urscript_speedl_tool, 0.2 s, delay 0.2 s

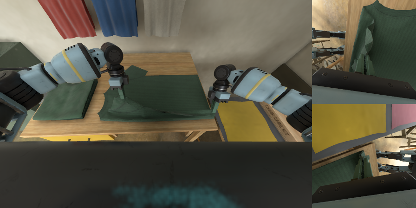R 323 512 288, 0 87 -49, 3 -49 -87, 4. L -174 437 329, 0 96 -28, -2 28 96, 4. Base. Head 0 57. Camera 1351, 0 84 54, 100 0 0

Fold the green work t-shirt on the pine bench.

speedl(in_tool([0.001, -0.050, 0.009, -0.18, -0.01, 0.00]), a=5) # right
rq_move(255) # right
speedl(in_tool([-0.003, 0.145, 0.077, 0.07, -0.01, 0.00]), a=5) # left
rq_move(255) # left
set_base([0.000, 0.000, 0.00])
set_head([0.00, 0.00])
